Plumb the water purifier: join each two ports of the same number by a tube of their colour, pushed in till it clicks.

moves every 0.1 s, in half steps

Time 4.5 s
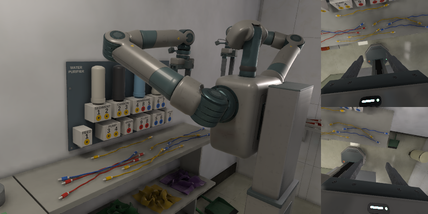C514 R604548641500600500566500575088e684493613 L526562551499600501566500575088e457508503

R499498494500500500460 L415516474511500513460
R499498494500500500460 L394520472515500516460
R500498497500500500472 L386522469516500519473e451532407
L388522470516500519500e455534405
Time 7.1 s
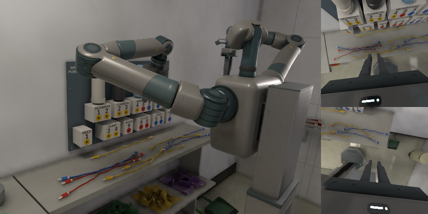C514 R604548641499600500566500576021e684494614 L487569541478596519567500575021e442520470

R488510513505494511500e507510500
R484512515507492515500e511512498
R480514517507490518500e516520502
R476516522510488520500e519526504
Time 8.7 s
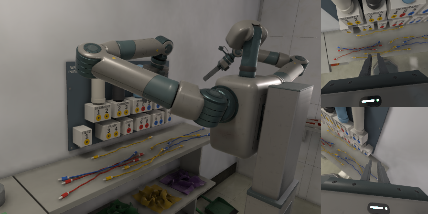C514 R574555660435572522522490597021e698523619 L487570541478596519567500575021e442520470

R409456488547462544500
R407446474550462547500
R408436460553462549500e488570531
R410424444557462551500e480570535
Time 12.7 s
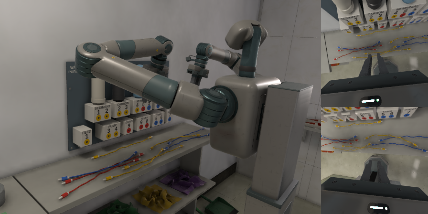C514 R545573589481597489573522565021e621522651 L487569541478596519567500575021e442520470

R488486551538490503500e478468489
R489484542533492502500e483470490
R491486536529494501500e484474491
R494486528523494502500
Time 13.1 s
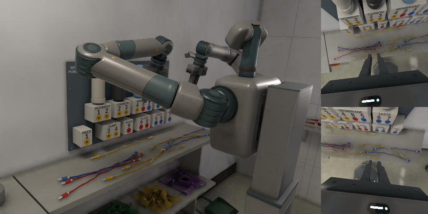C514 R543571599479597512568506573021e618517649 L487570541478596519567500575021e442520470

R496488519517496500500
R498492513512498501500
hold
hold
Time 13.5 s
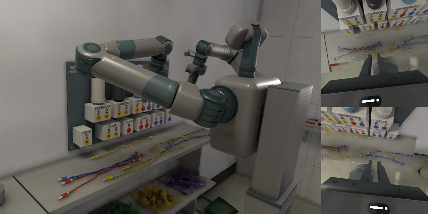C514 R542570602478596519567500574021e616515648 L487569541478596519567500575021e442520470

hold
hold
hold
R503498500
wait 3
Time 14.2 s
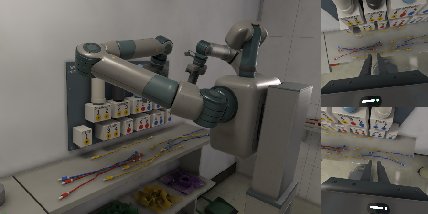C514 R542570603478596519567500574021e617515648 L487569541478596519567500575021e442520470

hold
R489498482
R475500467 L501498498
R461500452 L500498500
R455500447501498498500e423476480 L500500500
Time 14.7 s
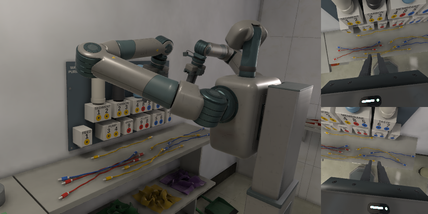C514 R539570599478596519567500574021e610514647 L487569541478596519567500575021e442520470

R460498453 L500500500
R470498463
R484498478
R495498489 L504498501502502501500
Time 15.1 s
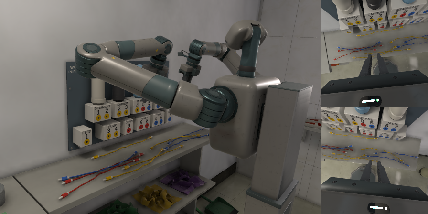C514 R532570592479596520566499575021e600510644 L487570541478596519567500575021e442520471

hold
L503498500
hold
R503500500500502500500 L501500498500498500500
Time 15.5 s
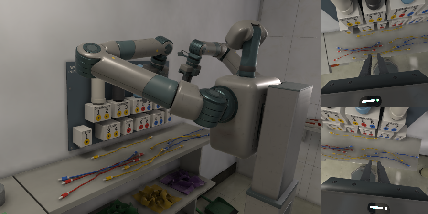C514 R532570591479596520566500575021e600510644 L487570541478595520567500574021e442520470

R507506508502508501500 L502506504500492500500
R514516518502516501500 L503516512502484501500
R522528531503528502500 L503528522503474502500
R529540541502536504500 L506538529503464502500e511492545
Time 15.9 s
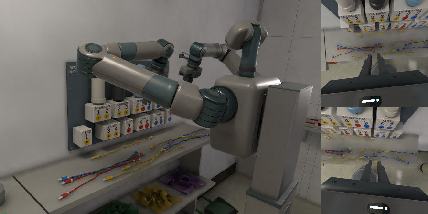C514 R535573595480595523575499566021e601511645 L487573544475595518558500581021e443520474

R534546548504542505500 L505544534502458504500e517478552
R537546552505544504500 L505546534504456505500e521480560
R537546552506546502500 L505548534504456505500e519496566
R536548549506546502500 L505548534504456505500
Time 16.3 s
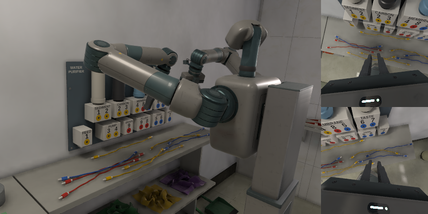C514 R541582605486594530590500544021e606515647 L488582550468594512534500594021e446517484

R536548549506546502500 L502550534502456504500
R536548549506546502500e521528513 L505548534502456504500e525502568
R536548549504546501500e521528513 L506548532501456506500e531488565
R537548547504546501500 L506546532501456506500e533490566
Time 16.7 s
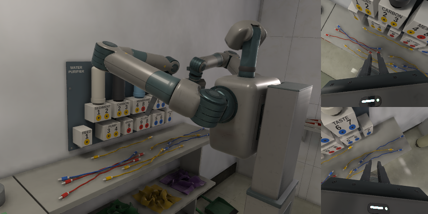C514 R546590613493593535598500520021e609520649 L488590556464593504511500599021e450518497

R537546547506544502500 L506546532501456506500e529510569
R537546547507544500500 L506548532501456506500e526520566
R534548548506546499500 L506550532501456506500e526530566
R536548546506546499500 L506548532501456506500
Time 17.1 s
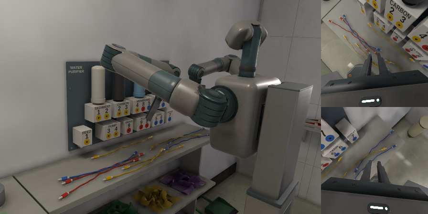C514 R553600623505592539599500488021e612526651 L489600563461592491479500598021e456520509

R536548546506546499500 L508548533501456506500
R537546544506544499500 L509548532499456504500
R535546543506544499500e514526505 L510548530499458504500
R535546543507546498500e510508503 L510548530499458504500e536524556
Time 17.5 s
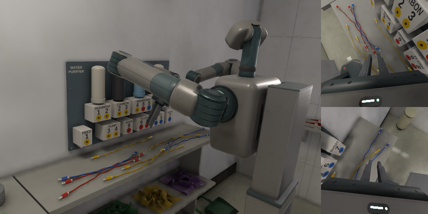C514 R559609632517591539592500461021e616532653 L491609569462590480454501589021e461526520

R532546544507546498500e509506502 L512548531499456504500e541510555
R531546542507546498500e509516504 L512546531499456504500e543514554
R534548542504544498500e511528505 L514546532499456504500e539532551
R532548541504544498500 L515548533498456503500e537546552
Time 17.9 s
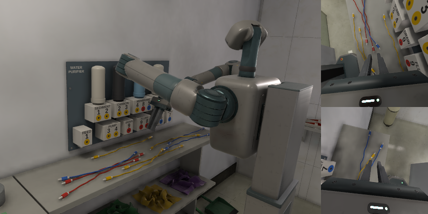C514 R565617639528589536579500439021e618534654 L493616575466589470434500575021e468529530

R531546542505544496500 L515548533498456503500
R529546541505546496500 L515548533498456503500
R528548540505546496500 L516550532498458503500
R526552536502544497500 L516554532498458503500
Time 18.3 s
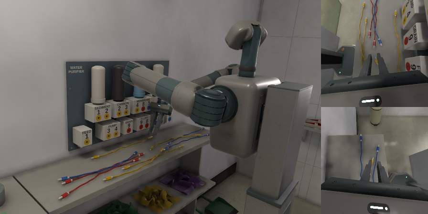C514 R570627648540587527556500417021e620540654 L496627582476587458414500551021e474538538

R522558531502540497500 L513558529499462502500
R515560526502534497500 L509562524499466502500
R505556516503526500500 L504558515499474502500
R500548507502518501500 L500548507500482500500
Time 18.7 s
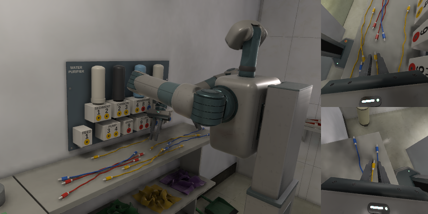C514 R573638652546587519538500408021e619547655 L497638586484586452406500533021e479549543

R497528500 L499530502
hold
L500502497502500501500
R500498497
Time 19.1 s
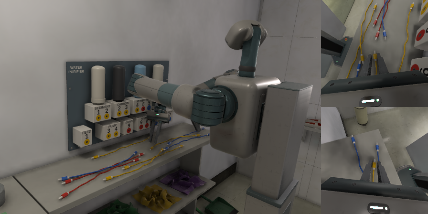C514 R572640653546587518536500407021e618549655 L497640587485587452405500530021e479552544

hold
hold
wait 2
R498496496
hold
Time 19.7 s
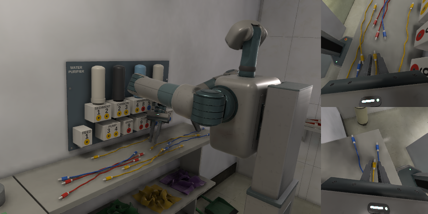C514 R572640653546587518536500407021e618549655 L497640587485587452405500530021e479552544

hold
hold
R501512496501498498500 L500512497500502500500
R499526494501496498500 L498526496500504500500
R500536493 L498534496500506500500
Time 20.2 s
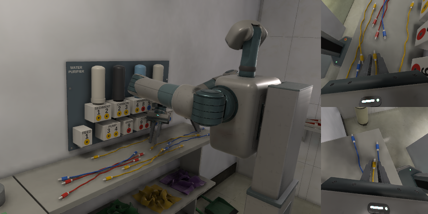C514 R572642652547586519537500407021e617550655 L497643587484587452405500532021e480553544

R499536494500496500500 L498532496
R502530494e487514501 L498526496
R501524496e491508498 L501522496
R500514497
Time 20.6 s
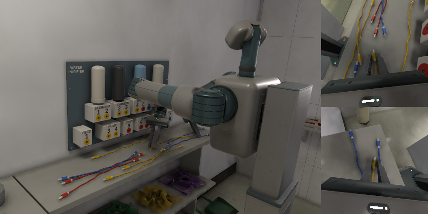C514 R572649652546586519539500408021e615553655 L496648586483586453406500533021e480556544

R500504497
hold
L500500500
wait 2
R498504496
R495504496
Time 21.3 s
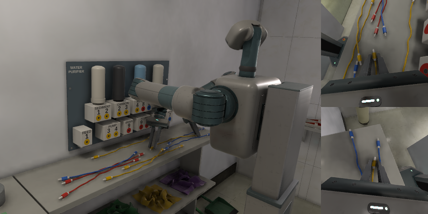C514 R572649652547586520539500408021e615553655 L497649586483586453406500533021e481557544

hold
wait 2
R495504496499500502479 L498500499500500500479
hold
hold
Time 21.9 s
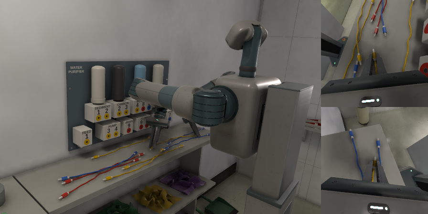C514 R572649652547586519539500408014e614553655 L497649587483586452406500533014e481557545

R498506496 L500500497
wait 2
R501482496500496503500 L501478496501504498500
R502454491500492503500 L503452492501508498500
R497416483500486503500 L498420486502514501500
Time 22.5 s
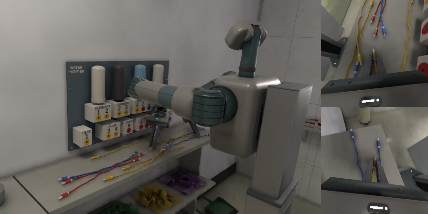C514 R571646652546586521541500409014e615551655 L496646587483587453406500535013e480555544

R485396469500478500500 L489406475500522503500
R461404452500468500500 L463422463500530503500
R434426434501462498500e430458491 L440452453500538503500
R415446423503456500500e402466485 L421478449500542503500
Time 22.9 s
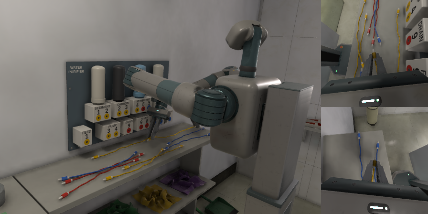C514 R566630644541587529556501417014e612543654 L492632581473587458414498551013e473543538

R408456420503454500500e395466480 L416488448502544504500
R406458419502454501500 L419490448502544504500
R407462417502456501500 L426490448503544502500
R404462415500456503500e386448456 L429490448503544502500e448468432
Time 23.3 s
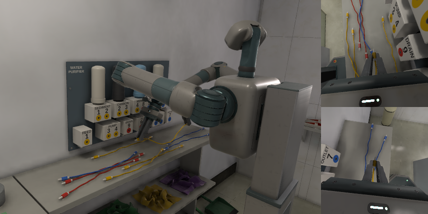C514 R549623630531586540577502436014e593537650 L477631572461587468431496572013e463537527

R401464415500454503500e387440447 L431492449505544504500
R397464414500454503500 L432494450505544504500
R397468414500454503500 L432494450503544502500
R394468415500454503500 L436494453503544502500
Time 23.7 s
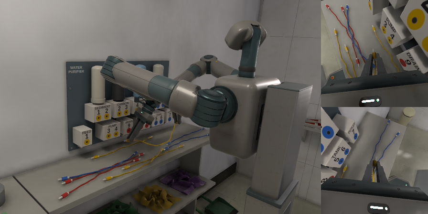C514 R533617617519586547590504457014e574528640 L466630565453586481451492587013e454531513

R392470414500454503500 L439494455503544502500
R391472412500456503500 L443496456504544501500
R391472412500456503500e419482435 L446496455504542501500
R391472412500456503500 L448494457504542501500
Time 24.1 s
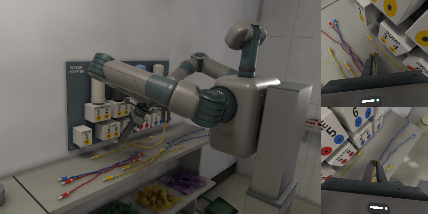C514 R514612602505586551599504484014e558525629 L455629557449586496476490597013e446529496

R391472412500454503500 L452494457504542501500
R391474412499456504500 L454496458504542501500e466508381
R389476414499456504500 L455494460504542501500e469522373
R390476417499456504500 L458494459506542499500e475526365
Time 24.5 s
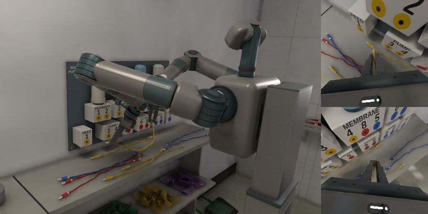C514 R491607584488586550599506514014e546523617 L444629548451586514505487599013e440529475

R389476414499456504500 L461494462506542499500e482532365
R389476414499458504500 L464492461507542500500e490536361
R391478412499458504500 L466492462506540502500e497534366
R391478415499458504500e455522442 L466490462506540499500e506534370
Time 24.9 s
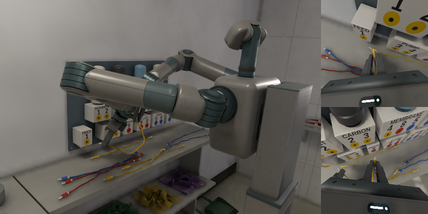C514 R471604569474586544592507539014e537522605 L437628541457585529530483594013e438535450

R391478415499458504500 L467492464504540498500e512532375
R391478415498458503500 L470492463504540498500e519530383
R392478418498458503500 L472490464504540498500e523526395
R400482424498462503500 L472488470506536499500e523526411
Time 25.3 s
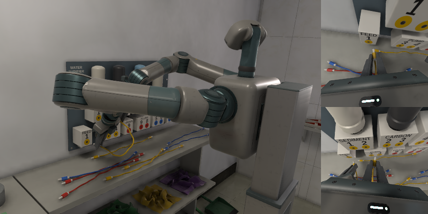C514 R454600555464586537580508559014e530525594 L432627535465585539550481585013e441540428

R411484439499468504500 L473490475503532500500e520520433
R430488464499476504500 L474494488503522500500e512510464
R448490487498484503500 L476494502502514501500
R472494501 L484494508
